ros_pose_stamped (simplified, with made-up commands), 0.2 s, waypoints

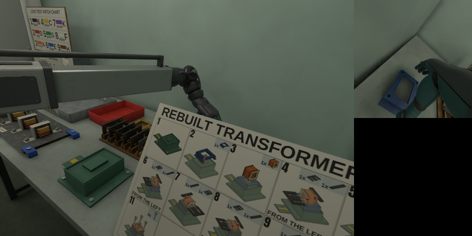R 823 -366 58, 0 0 -100, 0 -100 0, 93, tips 15 -18 118, 21 112 115, 4 113 119, -12 113 115, -28 109 93. Base. Camera 186 -587 402, 79 45 -42, 53 -84 8
pose: {position: {x: 0.8229, y: -0.3657, z: 0.0579}, orientation: {x: 1.000, y: -0.001, z: -0.002, w: 0.002}}
gripper: {position: 0.0931}
thumb: {thumb_x: 0.0148, thumb_y: -0.0177, thumb_z: 0.1182}
index: {index_x: 0.0211, index_y: 0.1117, index_z: 0.1151}
middle: {middle_x: 0.0039, middle_y: 0.1127, middle_z: 0.1188}
ring: {ring_x: -0.0125, ring_y: 0.1131, ring_z: 0.1145}
little: {little_x: -0.0284, little_y: 0.1087, little_z: 0.0934}
base: {forward: 0.0000, left: 0.0000, turn_left: 0.000}

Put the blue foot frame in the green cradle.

pose: {position: {x: 0.8227, y: -0.3663, z: 0.0313}, orientation: {x: 1.000, y: -0.001, z: -0.002, w: 0.002}}
thumb: {thumb_x: 0.0148, thumb_y: -0.0178, thumb_z: 0.1173}
index: {index_x: 0.0212, index_y: 0.1121, index_z: 0.1145}
middle: {middle_x: 0.0039, middle_y: 0.1126, middle_z: 0.1189}
little: {little_x: -0.0283, little_y: 0.1088, little_z: 0.0936}
base: {forward: -0.0002, left: -0.0003, turn_left: 0.000}
